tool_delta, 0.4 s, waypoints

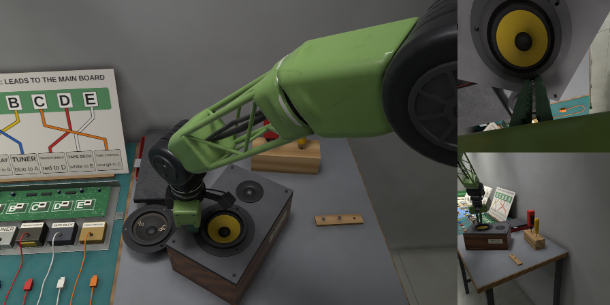R -92 719 457, 0 100 0, -1 0 -100, 8. Base. Camera 840, -2 72 69, 100 2 0

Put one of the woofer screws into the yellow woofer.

R500500502500500499492 B500500500
